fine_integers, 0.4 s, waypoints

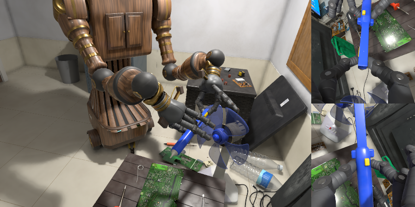R 709 -21 255, 24 60 -76, 84 27 48, 18, tips 0 -18 144, 23 78 145, 0 18 146, -23 77 145. L 662 98 272, 53 -56 -64, -85 -30 -44, 8, tips 0 13 145, 23 -103 129, 0 -13 146, -23 -103 129. Camera 1121 -414 685, -73 45 -51, 51 86 3
70912,-2148,25549,-15108,-23981,-10278,1820,0,-1816,14404,2303,7795,14528,0,1774,14581,-2303,7747,14527,66176,9842,27168,20927,-18059,12948,784,0,1295,14485,2303,-10261,12907,0,-1259,14645,-2303,-10262,12906

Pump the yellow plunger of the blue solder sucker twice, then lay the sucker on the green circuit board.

70721,-1666,25583,-15040,-23947,-10346,389,0,1049,12925,2303,7787,14534,0,-2548,11890,-2303,7736,14535,66655,8809,27016,20880,-18017,13014,0,0,795,14285,2303,-9651,13418,0,-359,14345,-2303,-9652,13417
